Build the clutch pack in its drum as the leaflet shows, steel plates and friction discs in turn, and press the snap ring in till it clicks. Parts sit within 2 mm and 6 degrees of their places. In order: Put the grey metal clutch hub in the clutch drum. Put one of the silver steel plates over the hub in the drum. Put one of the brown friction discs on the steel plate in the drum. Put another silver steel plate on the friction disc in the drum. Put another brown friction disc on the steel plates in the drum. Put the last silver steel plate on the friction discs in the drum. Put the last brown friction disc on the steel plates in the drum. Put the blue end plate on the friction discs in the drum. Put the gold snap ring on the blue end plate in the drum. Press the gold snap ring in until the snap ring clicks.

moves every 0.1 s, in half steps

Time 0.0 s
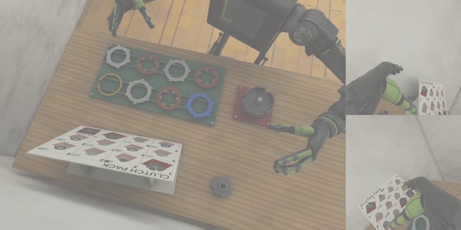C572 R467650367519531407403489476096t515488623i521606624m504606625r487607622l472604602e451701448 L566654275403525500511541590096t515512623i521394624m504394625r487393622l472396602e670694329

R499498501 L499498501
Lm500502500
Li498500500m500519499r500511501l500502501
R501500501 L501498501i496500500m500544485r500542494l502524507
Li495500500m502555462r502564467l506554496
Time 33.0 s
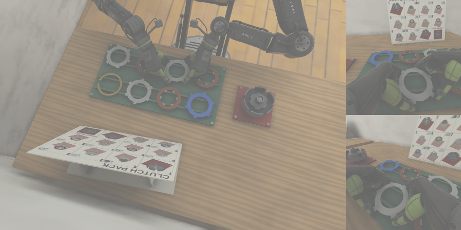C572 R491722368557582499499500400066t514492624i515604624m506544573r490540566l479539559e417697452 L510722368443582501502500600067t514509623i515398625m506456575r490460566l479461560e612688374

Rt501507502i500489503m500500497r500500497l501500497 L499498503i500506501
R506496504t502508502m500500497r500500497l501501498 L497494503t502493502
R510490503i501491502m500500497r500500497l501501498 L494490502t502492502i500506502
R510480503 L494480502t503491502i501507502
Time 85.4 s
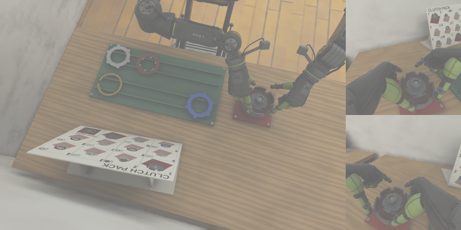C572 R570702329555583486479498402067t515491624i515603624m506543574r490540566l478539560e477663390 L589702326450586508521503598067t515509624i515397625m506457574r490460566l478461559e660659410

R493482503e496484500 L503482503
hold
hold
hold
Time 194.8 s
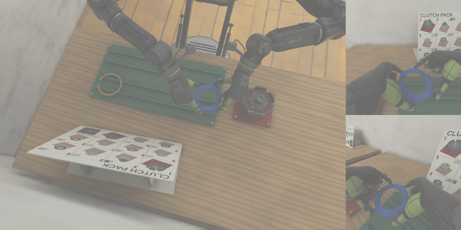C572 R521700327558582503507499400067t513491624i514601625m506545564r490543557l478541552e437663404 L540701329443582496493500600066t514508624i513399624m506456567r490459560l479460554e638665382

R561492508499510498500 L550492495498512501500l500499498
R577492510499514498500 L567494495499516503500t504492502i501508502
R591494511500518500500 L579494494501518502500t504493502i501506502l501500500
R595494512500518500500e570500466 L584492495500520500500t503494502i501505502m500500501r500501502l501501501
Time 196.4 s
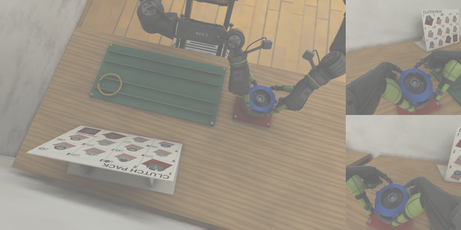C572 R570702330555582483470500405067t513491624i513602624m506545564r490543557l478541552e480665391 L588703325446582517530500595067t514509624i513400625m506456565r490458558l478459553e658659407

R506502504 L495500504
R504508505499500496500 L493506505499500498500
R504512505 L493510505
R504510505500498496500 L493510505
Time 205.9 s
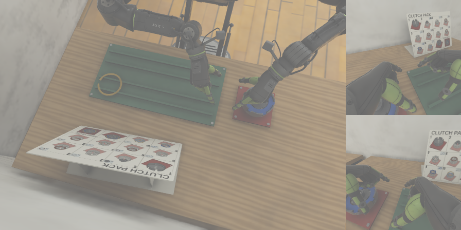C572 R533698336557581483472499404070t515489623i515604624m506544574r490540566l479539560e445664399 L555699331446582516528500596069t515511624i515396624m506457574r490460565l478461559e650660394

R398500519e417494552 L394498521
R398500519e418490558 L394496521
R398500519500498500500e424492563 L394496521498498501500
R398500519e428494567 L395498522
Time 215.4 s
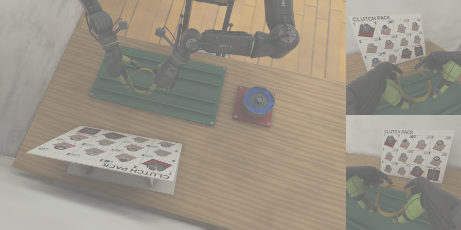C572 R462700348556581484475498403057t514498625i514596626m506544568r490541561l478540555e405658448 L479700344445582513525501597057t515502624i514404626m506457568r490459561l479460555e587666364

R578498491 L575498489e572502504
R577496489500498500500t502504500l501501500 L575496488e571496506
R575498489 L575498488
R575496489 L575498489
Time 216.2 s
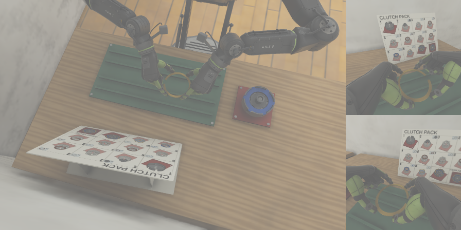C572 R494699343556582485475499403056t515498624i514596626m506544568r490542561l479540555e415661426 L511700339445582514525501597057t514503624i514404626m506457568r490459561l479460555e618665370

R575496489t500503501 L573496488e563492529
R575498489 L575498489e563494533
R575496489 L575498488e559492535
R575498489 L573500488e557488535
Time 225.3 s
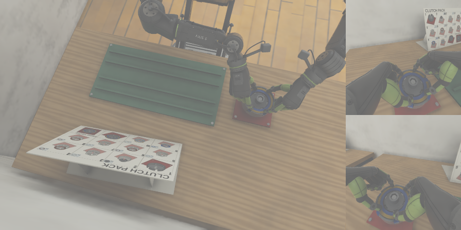C572 R572705329556582485475500403046t515505625i513589625m506543574r490540566l479539559e480666391 L587706326445582515526500597046t515494624i514410625m506457574r490460566l478461560e659659407

R484468509t494478497i498520498 L511468500t494520498i499483499
R477460513t499488498i501509499e480474497 L518460502t500513499i501492500
R477464513t503500501i503499501 L518464502t504502501
R484478509t504504502 L512478502
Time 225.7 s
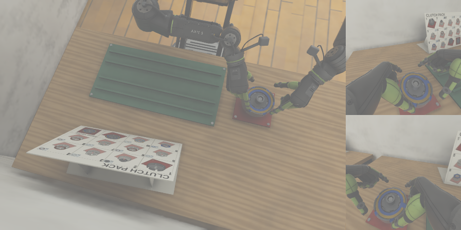C572 R568698330555582485475499403069t513489623i514603625m506543574r490540566l479539559e476662390 L591699326444582514525501597068t514510624i514398625m506457574r490460566l478461560e660658409

Ri501498501 L504490500i501501501
L500498500
Lt500499500
Rt500501500
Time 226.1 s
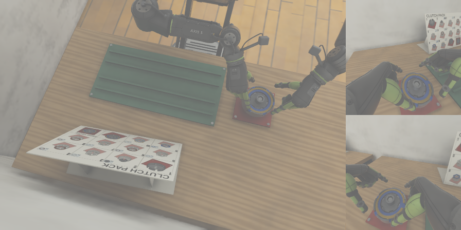C572 R567698330555582485475499403066t515492624i515601625m506543574r490540566l479539559e475662391 L591699325444582514526501597065t515508624i515398625m506457574r490460566l478461560e660658409

hold
hold
R497500503
hold
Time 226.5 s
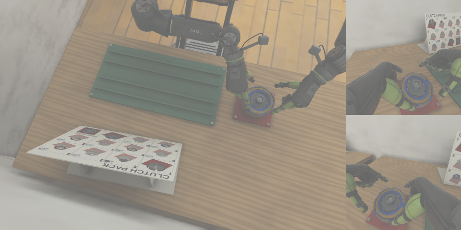C572 R567698331555582485475499403065t515493624i515601625m506543574r490540566l479539559e475662391 L591699326444582514526501597065t515508624i515399625m506457574r490460566l478461560e660658409

hold
hold
R485486517501500502500t500495499i500504499 L506486510499500496500t500505499i500496499
R470474533502500506500 L516474519498500494500
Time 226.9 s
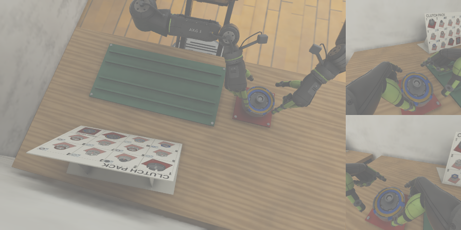C572 R565697332554583485475499403067t515490624i515603625m506543574r490540566l479539559e474662391 L592697326445583514526501597069t515510624i515396624m506457574r490460566l478461560e660657410

R455462548502500510500 L524460527496500491500
R446456558503500512500 L529454534497500488500
R441452562503500514500e452456508 L531450535497500486500e507490519
R440452565505500513500e453452512 L533450534497500486500e511488534
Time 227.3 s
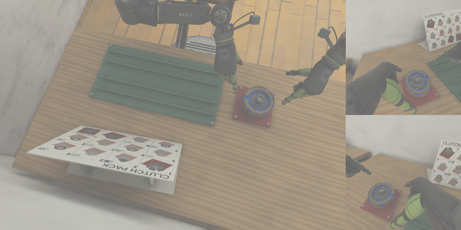C572 R554688344547587486475498403071t515488623i515604624m506543574r490540566l479539559e464655392 L599688333453587512526501597071t515513623i515396624m506457574r490460566l478461560e663655417

R441454562505500513500e456456513 L532452532496500489500e511488532
R446456558504500511500e461460516 L531454531496500489500e511490528
R458466545504500509500 L523464525498500490500e507496519
R469474531503498507500 L516474517500500494500e505498513
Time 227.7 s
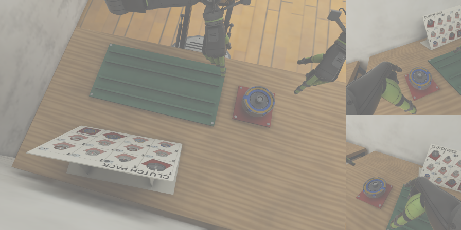C572 R543680355541591488474499403071t515488623i515604624m506543574r490540566l479539559e455647395 L605680339459591509525501597071t515513623i515396624m506457574r490460566l478461560e665653423

R483486517 L506488510e502500506
R494494507501500502500
L499498503
hold
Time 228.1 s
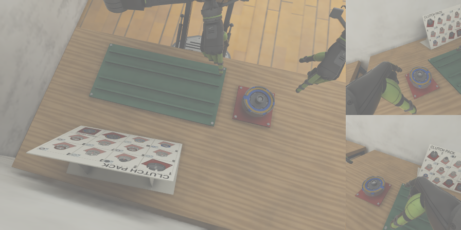C572 R542679356539591489475499403071t515488623i515604624m506543574r490540566l479539559e453645396 L606679339460591510525501597071t515513623i515396624m506457574r490460566l478461560e665653424

hold
hold
hold
hold
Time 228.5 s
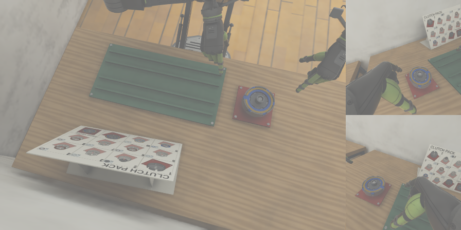C572 R542679356539591489475499403071t515488623i515604624m506543574r490540566l479539559e453645396 L606679339460591510525501597071t515513623i515396624m506457574r490460566l478461560e665653424

hold
hold
hold
hold
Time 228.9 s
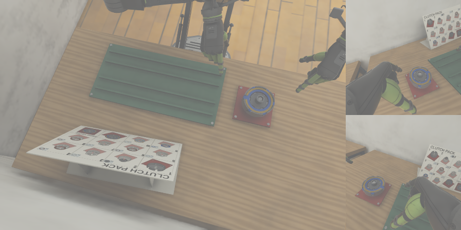C572 R542679356539591489475499403071t515488623i515604624m506543574r490540566l479539559e453645396 L606679339460591510525501597071t515513623i515396624m506457574r490460566l478461560e665653424

done
